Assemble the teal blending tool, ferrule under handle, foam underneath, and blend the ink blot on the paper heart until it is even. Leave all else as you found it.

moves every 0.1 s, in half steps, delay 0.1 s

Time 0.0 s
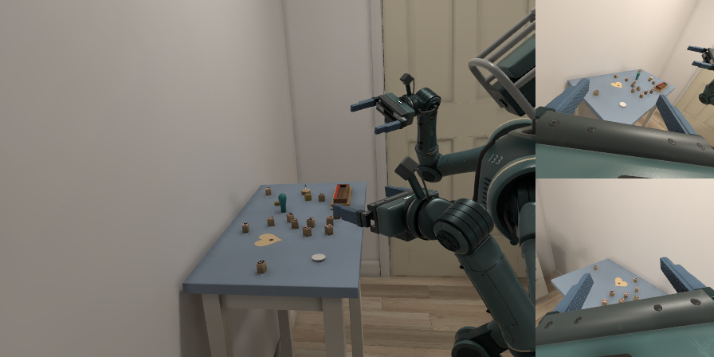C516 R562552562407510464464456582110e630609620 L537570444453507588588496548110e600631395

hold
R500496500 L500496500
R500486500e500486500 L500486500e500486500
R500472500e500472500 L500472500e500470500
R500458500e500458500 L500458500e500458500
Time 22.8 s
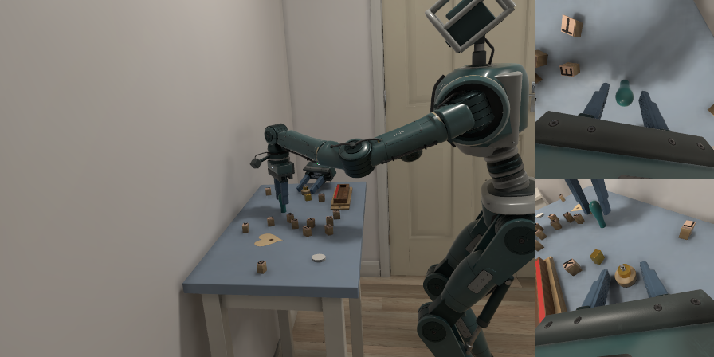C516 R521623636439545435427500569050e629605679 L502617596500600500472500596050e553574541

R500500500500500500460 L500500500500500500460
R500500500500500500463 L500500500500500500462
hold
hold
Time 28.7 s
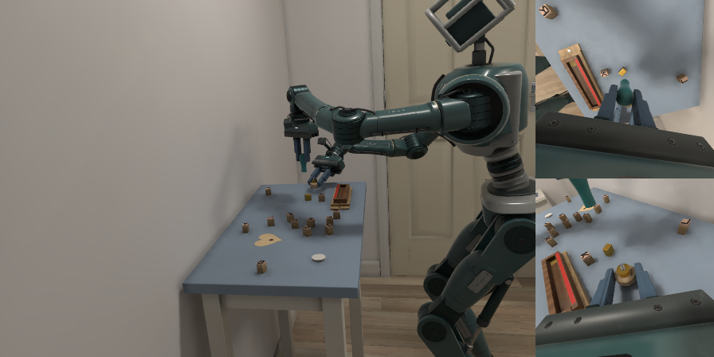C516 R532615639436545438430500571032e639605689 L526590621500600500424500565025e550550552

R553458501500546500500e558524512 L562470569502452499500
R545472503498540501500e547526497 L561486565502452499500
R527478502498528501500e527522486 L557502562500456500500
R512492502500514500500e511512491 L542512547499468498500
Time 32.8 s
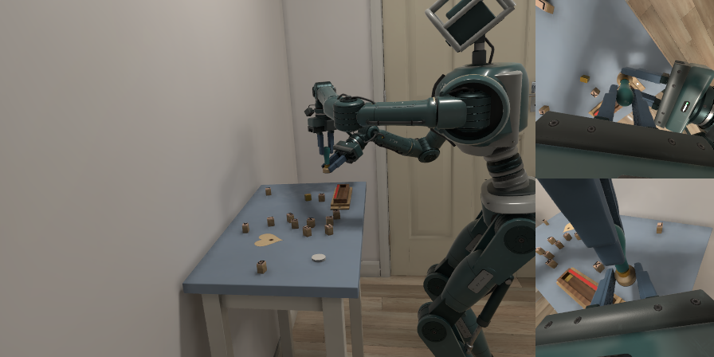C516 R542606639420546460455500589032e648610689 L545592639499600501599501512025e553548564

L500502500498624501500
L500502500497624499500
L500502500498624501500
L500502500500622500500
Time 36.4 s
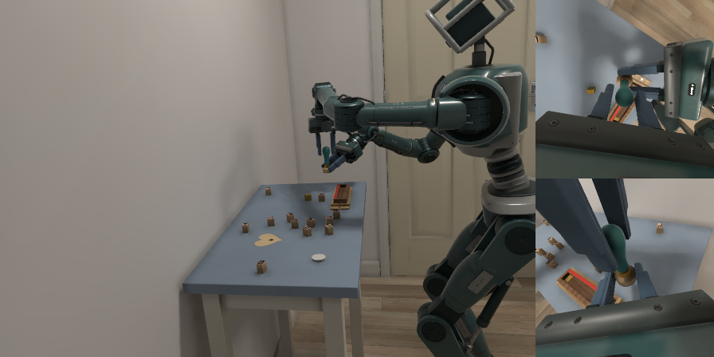C516 R542606639420545460455500589032e648611689 L545593639499600501599501512036e553549564

L500500500500378500500
L500500500502376499500
L500500500503376501500
L499500498501378502500
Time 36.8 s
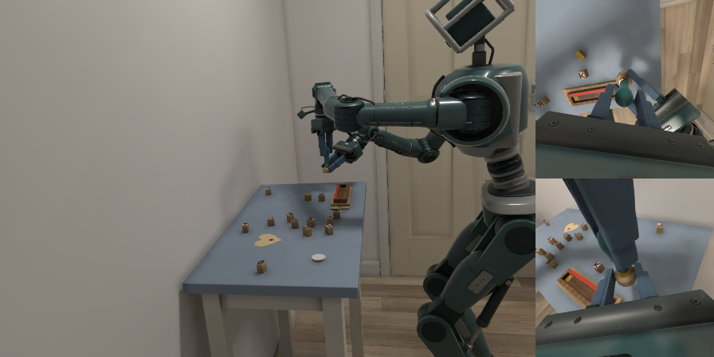C516 R542606639420545460455500589032e648611689 L545593639499600500543500590036e553549564

L500500500500378500500
L500500500502378499500
L500500500502376499500
L499500498502376499500
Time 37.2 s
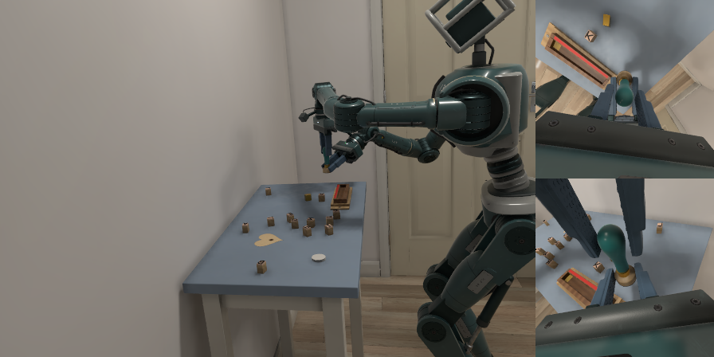C516 R542606639420546460455500589032e648611689 L545592639500600500458500591036e553549565

L500500500500378500500
L500500500500390500500e500510500
L500500500500406500464
L500502500500444500500
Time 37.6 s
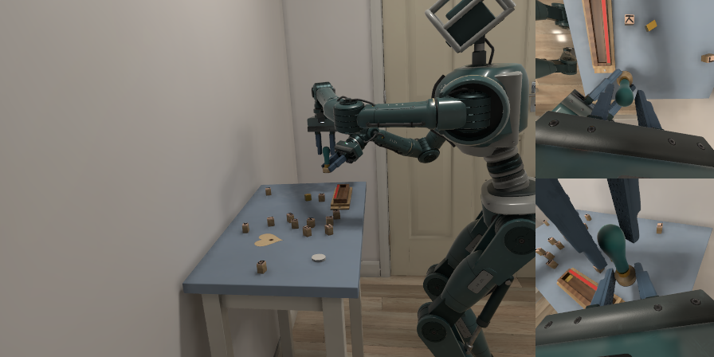C516 R542606639420545460455500589032e648610689 L545592639500600500406500533032e553550565

L500500500500478500500
L500500500
L500500500500508500500
L500500500500550500500
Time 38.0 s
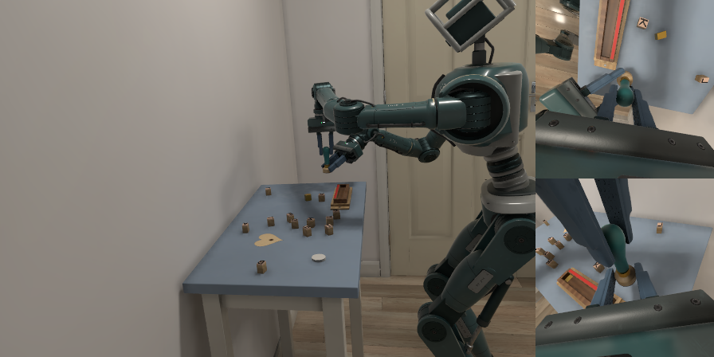C516 R542606639420546460455500589032e648610689 L545593639500600500403500526025e553551565

L500500500500594500500
L500500500500618500500
L500500500498622501500
L500500500498624501500
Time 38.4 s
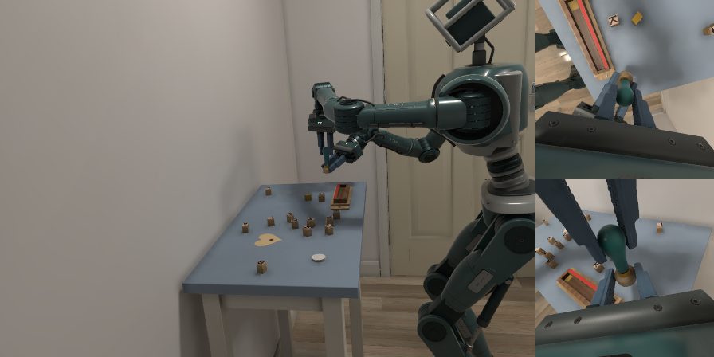C516 R542606639420546460455500589032e648610689 L545593639500600500448500585025e553550565

L500500500500624500500
L500500500500622500500
L500500500500624500500
L501500502498624501500
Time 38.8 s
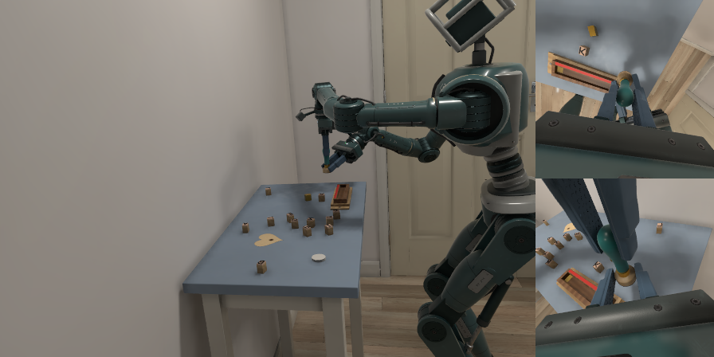C516 R542606639420546460455500589032e648610689 L545593639499600500522500597025e553549564

L501500502498624501500
L501500502500622500500
L500500500500622500500
L500500500500622500500
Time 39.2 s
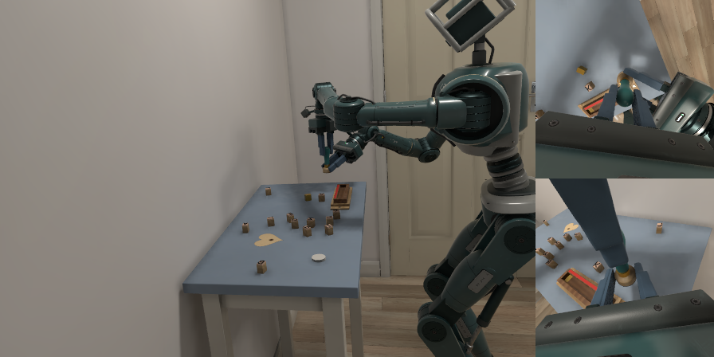C516 R542606639420546460455500589032e648610689 L545593639499600500594501533025e553548564

L500500500500622500500
L500500500498624501500
L500500500498622501500
L500500500497624499500
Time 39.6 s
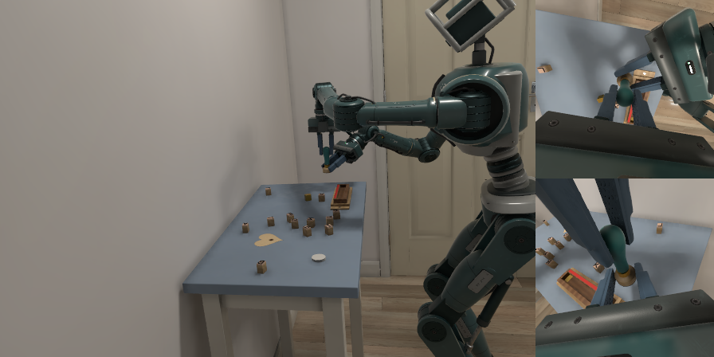C516 R542606639420545460455500589032e648610689 L545593639499600501591501458025e553548564

L500502500499624498500
L500500500500624500500
L500500500500622500500
L500500500498622501500
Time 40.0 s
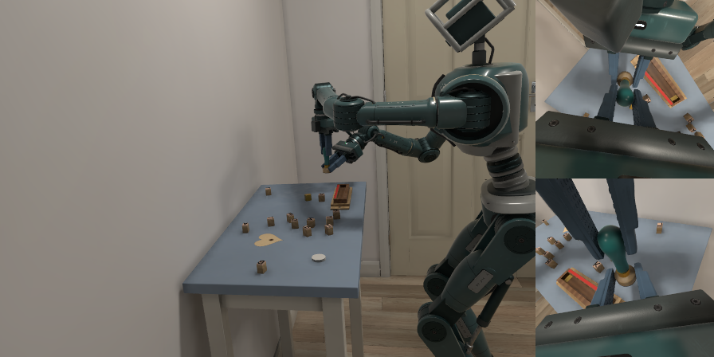C516 R542606639420546460455499589032e648610689 L545593639500600501513501401025e553548564

L500500500498622501500
L500500500500624500500
L500500500500620500500
R500500500497500499500 L500500500500610500500
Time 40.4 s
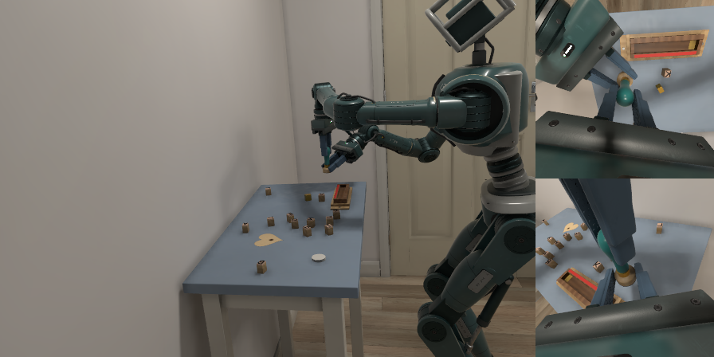C516 R542606639420546460455499589032e648610689 L545593639500600500431500427025e553547564

L500500500500592500500
L500500500500556500500
L500500500500522500500
hold
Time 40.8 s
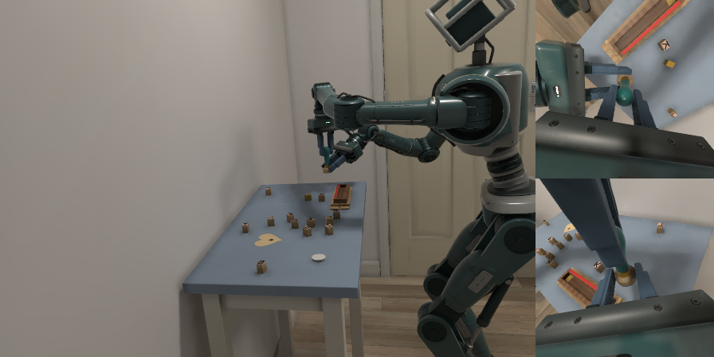C516 R542606639420546460455500589032e648610689 L545593639500600500407500464025e553547564

hold
L500500500500500500511
hold
hold
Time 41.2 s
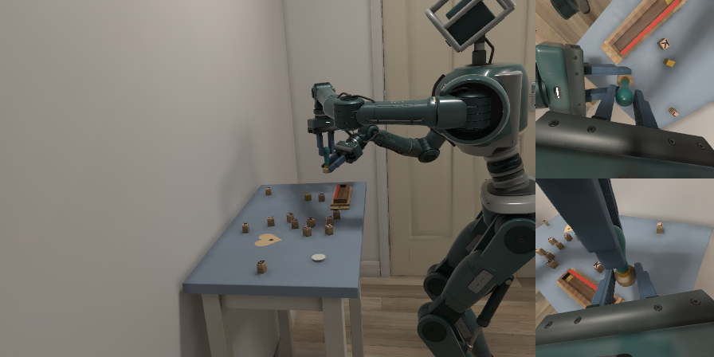C516 R542606639420546460455501589032e648610689 L545593639500600500407500464036e553547564

hold
L500500500500492500500
L500500500500450500500
L500500500502406499500
